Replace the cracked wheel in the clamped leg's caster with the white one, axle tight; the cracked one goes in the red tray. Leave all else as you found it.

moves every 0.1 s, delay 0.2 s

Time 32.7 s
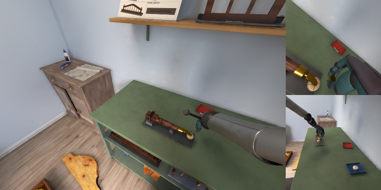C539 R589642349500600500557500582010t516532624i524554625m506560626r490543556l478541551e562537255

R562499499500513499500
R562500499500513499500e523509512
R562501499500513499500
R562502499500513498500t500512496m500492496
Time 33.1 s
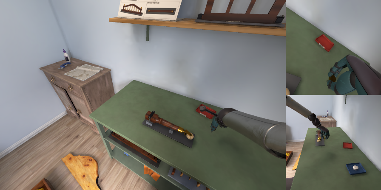C539 R608642349501600499569500573010t515532624i523554625m506560626r490543556l478541551e569540259

R562503500500513498500t500511497i499497499
R561504500500513499500
R561504500500513499500
R561505499500513499500
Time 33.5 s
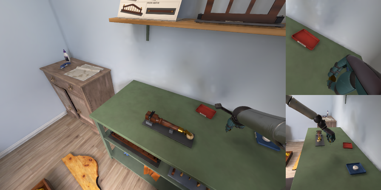C539 R634643350502600499581499559010t515531624i523554625m506560625r490543556l478541551e578544265

R562505499500513498500
R561506499500513499500t500513496i499496498e530524516
R561507500500513499500t500511497e531527516
R561508500500513499500i500497499e531531516
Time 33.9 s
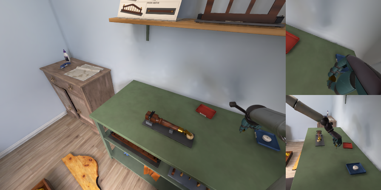C539 R656645350503600498589499545010t515531624i523554625m506560625r490543556l478541551e587552271

R561509500500513498500t500512497e530534518
R560510500500513498500
R560511500500512498500t500514496i499496498m500491496
R559513500500512499500t500515495i498495498m500490496
